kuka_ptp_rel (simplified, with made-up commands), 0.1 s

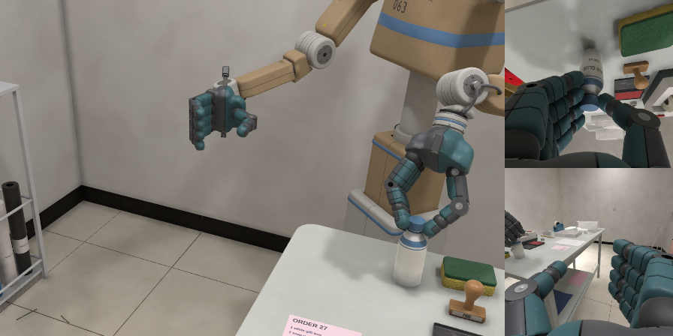R joints 35 2 44 103 -58 -15, 682 53 152, 42 91 0, 91 -42 -1, 77, tips 0 -53 181, 43 50 184, 14 50 184, -14 50 184, -43 50 184. L joints -4 54 113 29 -79 -38, 474 535 133, 45 30 -84, -55 83 0, 20, tips 0 28 179, 43 -19 184, 14 -19 184, -14 -19 184, -43 -19 184. Torso joints 708. Camera 1120 1140 638, -39 -80 -45, -91 41 5

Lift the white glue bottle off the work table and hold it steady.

R: GRIP(77.5)
L: GRIP(5.8)
L: SET_middle({middle_x 0.0, middle_y 0.6, middle_z -1.0})
L: SET_ring({ring_x 0.0, ring_y 0.6, ring_z -1.0})
